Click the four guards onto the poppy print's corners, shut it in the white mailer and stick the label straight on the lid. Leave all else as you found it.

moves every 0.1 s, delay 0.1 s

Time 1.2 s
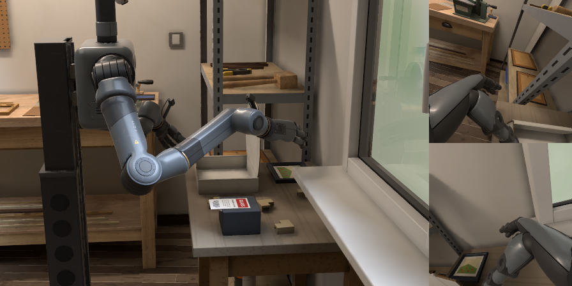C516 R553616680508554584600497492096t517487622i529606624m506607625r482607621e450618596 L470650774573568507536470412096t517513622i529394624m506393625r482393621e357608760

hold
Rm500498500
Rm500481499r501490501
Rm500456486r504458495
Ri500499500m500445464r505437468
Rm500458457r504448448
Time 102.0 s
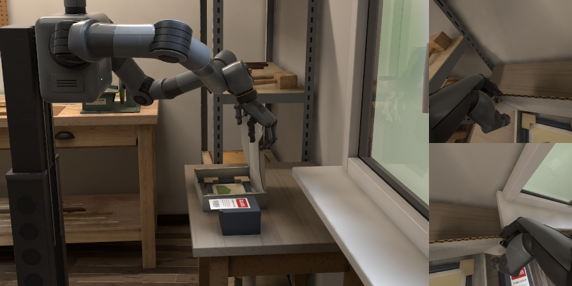C516 R534614671487597523586522453040t517516623i526571625m506573624r485576621e471532599 L527615739492596475427477436030t517479624i525434625m506432625r485431621e436596774

R495473508499483488500t500497500 L498471508508509491500t500496500m500501500r500501500
R495483514499480485500t500503501e495491492 L500480509512513488500t500493500
R496492518498479484500t500504501e497497495 L502490508513515486500
R496496520498480482500 L503495507513515485500
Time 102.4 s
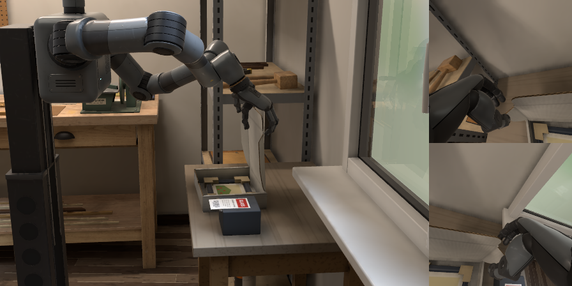C516 R533606676502598518598502480051t517512623i527580624m506580624r484580621e469529595 L527606743506599491414500448025t517475624i525433625m506433625r486432621e432593781

R496497520499482480500 L503496507514515485500
R495497520499486477500 L503495507514515485500
R493496521499488476500 L502495507513515485500e477488520
R493497523498492475500 L502495507513515485500e477487520
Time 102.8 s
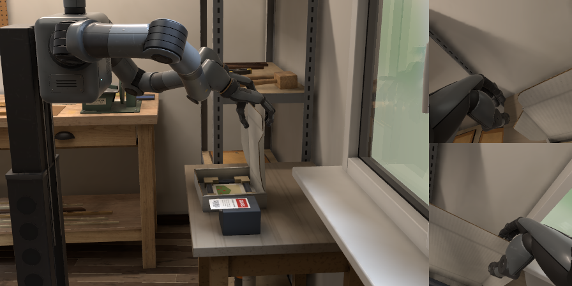C516 R532604685530593518595469503050t517514623i527580624m506580624r484580621e469535594 L529604747528596507408529472024t517473624i525433625m506433625r486432621e423589790

R494497524497496473500 L502496508513515485500
R495498524496500473500 L503497509513515486500
R496498523495503475500e511522533 L503497508512514486500
R496499518496505480500e509517532 L502498506510512489500
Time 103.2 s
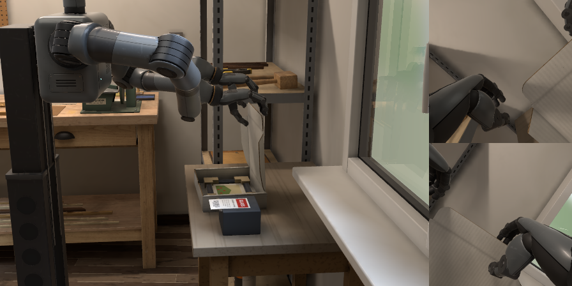C516 R530602696564576513576435508050t517514623i527580624m506580624r484580621e473545605 L531602751551584516414552501024t517473624i525433625m506433625r486432621e413584797

R497498513497504486500e506513527 L500499504507508493500
R498499506499503493500 L500499501503504496500
R499500501500501498500
hold
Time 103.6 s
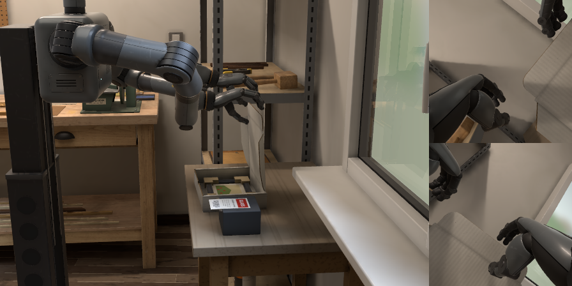C516 R530601699574567508567426507050t517514623i527580624m506580624r484580621e475549612 L532601752558579517419557511024t517473624i525433625m506433625r486432621e410583798

hold
R504508500
R507515501
R508517501
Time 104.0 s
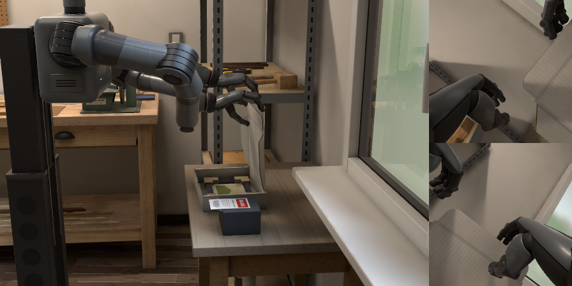C516 R531604699574567508567426507050t517514623i527580624m506580624r484580621e475551613 L532601752558579517419557511024t517473624i525433625m506433625r486432621e410583798

R507515500500499499500e500506506
R503509500501499494500e500506507
R500502501502500489500e499511508
R499501502502500486500
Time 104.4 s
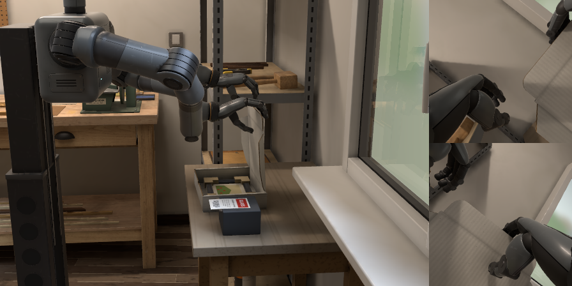C516 R533608699579560509560420507050t517514623i527580624m506580624r484580621e474554616 L532601752558579517419557511024t517473624i525433625m506433625r486432621e410583798

R499501503502500484500
R500502502502500484500e498513515
R501502502502500484500
R503503501502500484500
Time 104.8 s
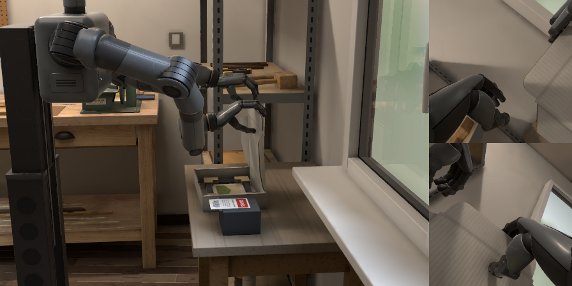C516 R534608700591539510539408504050t517513623i527580624m506580624r484580621e473561622 L532601752558579517419557511024t517473624i525433625m506433625r486432621e410583798

R506504501502500484500
R509506502502500484500
R509509502502500484500i500496500e488527516
R506514501502500486500t501503500i500497500e484532514
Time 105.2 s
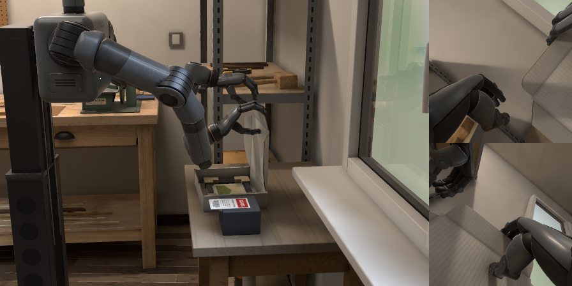C516 R536609701598516511516401502052t516514623i527584624m506580624r484582621e470570629 L531601752558579517419557511024t517473624i525433625m506433625r486432621e410583798

R501518499502500488500t501507500i500494500m500498500e482533514
R497521499501500492500t501507500i499491500r500499500e481529510
R495522499500500497500t501505500i499490501r500499500e484524506
R495521499t500493500m500499500r500495500e486520503
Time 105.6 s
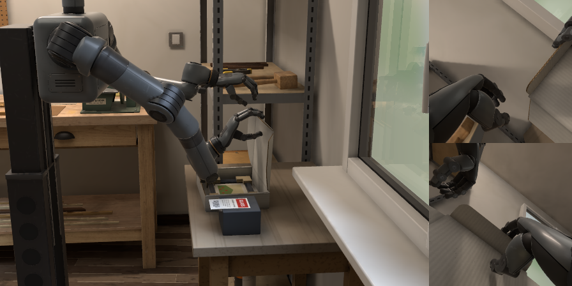C516 R535614701599503511503400500045t517522623i527586624m506582625r484584621e464581633 L531601752558579517419557511024t517473624i525433625m506433625r486432621e410583798

R496518499r501494500e487517501
R498512499i499493500
R500507499i499492499m500494499r501493500
Ri499491499
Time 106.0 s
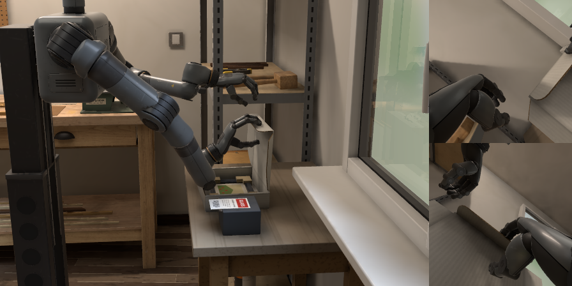C516 R533618701599503511503400500053t517514623i527583625m506583625r484582621e460585633 L532601752558579517419557511024t517473624i525433625m506433625r486432621e410583798

Rm500494499r501494499
Ri499492499m500494499r500494499
hold
Ri499492500
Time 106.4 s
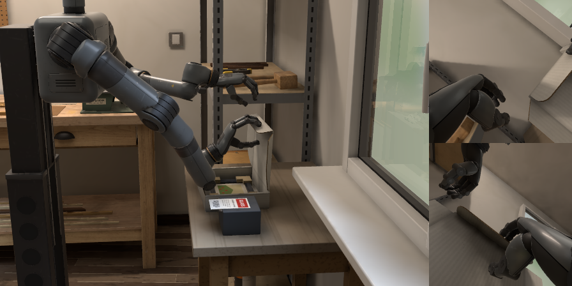C516 R533618701599503511503400500051t517513623i527581624m506581624r484580621e460585633 L532601752558579517419557511024t517473624i525433625m506433625r486432621e410583798

Rm500495500
R502503499t500502500i500497500m500498500r500498500
R502496499t500505500i500499500m500500501r500499500
R501489499i500501500m500501500r500501500
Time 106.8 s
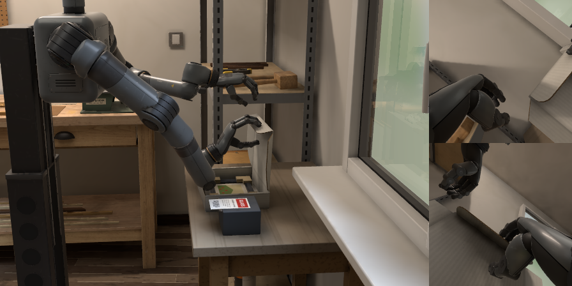C516 R533617701599503512503400500049t517515623i527580625m506581625r484580621e461585632 L532601752558579517419557511024t517473624i525433625m506433625r486432621e410583798

R498483499t500507500i500495500m500497500r500499500
R494480498500500500500t501516497i499488498m500493498r500497500
R489479498t502527493i499482497m500490498r500496500
R485480497t502526493i499483497m500489498r500496500
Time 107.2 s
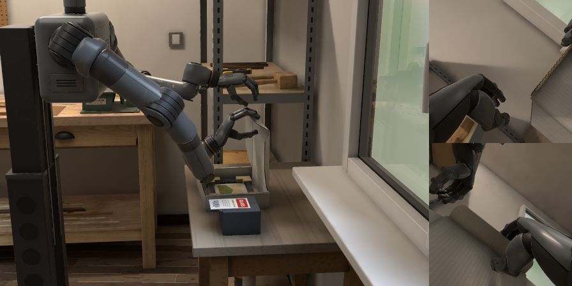C516 R530609700599503512503400500024t518532621i526569623m506574623r485578621e464580626 L532601752558579517419557511024t517473624i525433625m506433625r486432621e410583798

R482484493499501501500t499487503i500506501m500501501
R481488486498501502500
R489494469494501506500e499490460
R500498452491502510500e497482447
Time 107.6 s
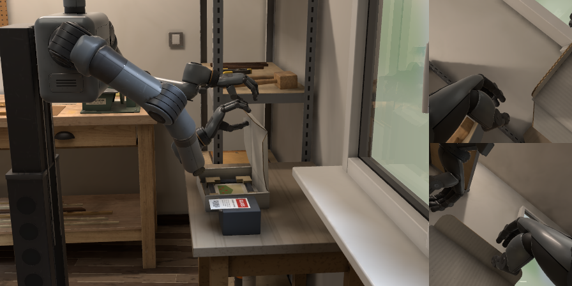C516 R523604693599509510509401505037t517521623i526574624m506575624r485575621e465575613 L532601752558579517419557511024t517473624i525433625m506433625r486432621e410583798

R506499446490503513500e496473446
R508497451490503516500e494467450
R507492467491502521500e493464457
R508486483492502525500e494463467
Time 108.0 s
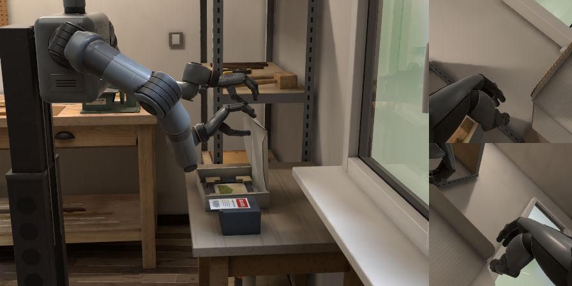C516 R526603672593535504534408518040t517519624i526575624m506575624r485575621e463561592 L532601752558579517419557511024t517473624i525433625m506433625r486432621e410583798

R513485489493501526500e495463476
R520487488494500526500e494462479
R531493483495500523500e494467484
R539499478495500519500e497472492
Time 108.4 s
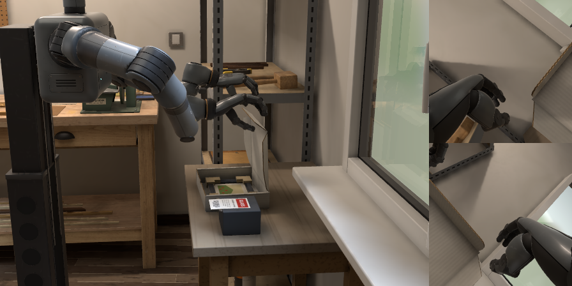C516 R534599666573568498566429526040t517519624i526575624m506575624r485575621e460546582 L532601752558579517419557511024t517473624i525433625m506433625r486432621e410583798

R535501481496500514500
R524500487498500510500
R511500494499500505500
R503499498
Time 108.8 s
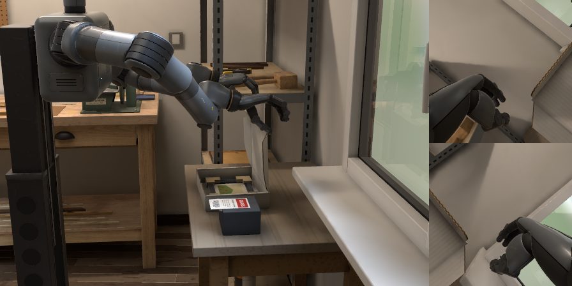C516 R545600660561579495576442529040t517519624i526575624m506575624r485575621e460539581 L532601752558579517419557511024t517473624i525433625m506433625r486432621e410583798

hold
hold
R502512502 L501511500
R504524504 L502522500501499499500
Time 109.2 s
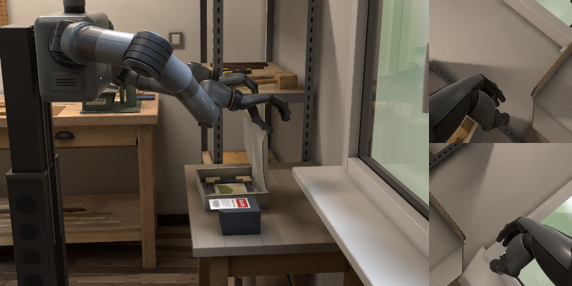C516 R545602660562579495576442529040t517519624i526575624m506575624r485575621e460541582 L532603752558579517419557511024t517473624i525433625m506433625r486432621e410584797

R504529503e506515509 L502527500
R502528503500499500500 L502526499
R498523506 L500521495
R494517509 L497515489
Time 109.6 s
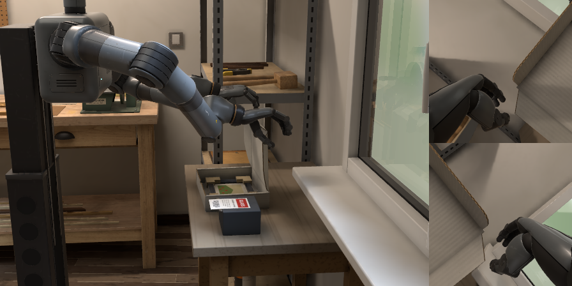C516 R546614662562579496576442529040t517519624i526575624m506575624r485575621e462548586 L533614751559579519419558511024t517473624i525433625m506433625r486432621e408590793

R489509512 L494510485e500507493
R485504514 L492506483e500505495
R485501516 L494502482
R487500518 L497502479
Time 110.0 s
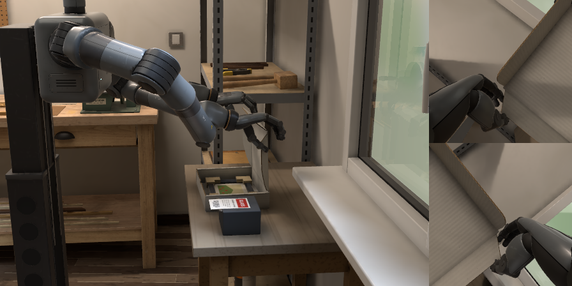C516 R542616667562579496576442529040t516519624i526575624m506575624r485575621e463550588 L530617745559579519419558511024t515474623i525433625m506433625r486432621e408593790

R490499519e506502510 L500500479
R493499517t503500500e507502512 L502499481t504499500
R497499512 L502499486t505499500
Rt504502500
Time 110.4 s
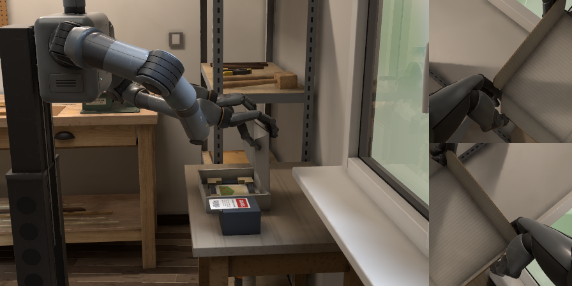C516 R538616674562579496576442529042t514516624i526575624m506575624r485575621e466552592 L530617738559579519419558510025t515475624i525433625m506433625r486432621e411596786

Rt505503500
Lt504498500
R499498502t506504500
hold
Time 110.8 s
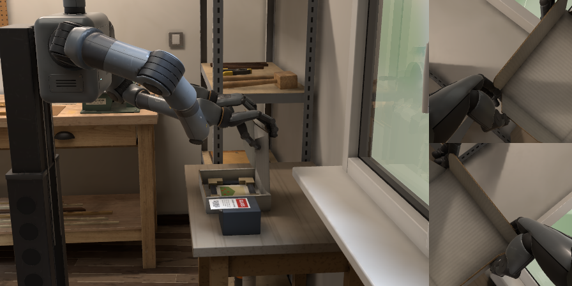C516 R538616674562579495576442529042t515516624i526575624m506575624r485575621e466552592 L530617738559579519419558511025t517475624i525433625m506433625r486432621e411596786

Rt505505500 Lt504497500
hold
Rt505505499
hold
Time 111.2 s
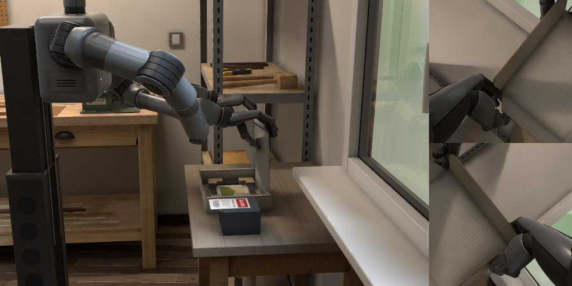C516 R538616674562579495576442529041t517518624i526575624m506575624r485575621e466552592 L530617738559579519419558511024t517474624i525433625m506433625r486432621e411596786

Li500500499
Rt503504500 Lt502497500
hold
Rt501501500i500498500m500497500r500497500 Lt502500500i500497500m500497500r500498500
